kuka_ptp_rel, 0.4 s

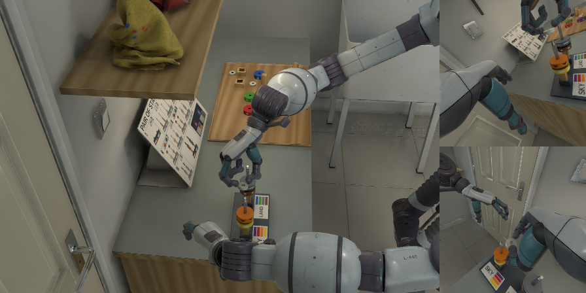R joints 69 7 -59 92 40 -65 48, 694 289 217, -12 41 -91, 90 44 8, 10, tips 24 36 134, 26 77 135, 9 55 79. L joints 65 64 -55 74 118 -48 -61, 766 486 149, 18 -18 -97, -67 70 -25, 119, tips 22 14 152, 30 -130 154, 6 -130 154. Torso joints 526. Base. Camera 598 1230 1225, 12 -73 -67, -99 -13 -4

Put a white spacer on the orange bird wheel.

R: PTP_REL {A1 0.43, A2 -1.13, A3 -0.19, A4 -1.76, A5 0.84, A6 0.67, A7 -1.51}
R: GRIP(0.0)
R: SET_thumb({thumb_x 1.0, thumb_y -2.1, thumb_z 0.1})
R: SET_index({index_x 0.0, index_y 2.8, index_z 0.7})
L: PTP_REL {A1 -0.03, A2 -0.09, A3 0.06, A4 -0.26, A5 0.13, A6 -0.11, A7 -0.21}
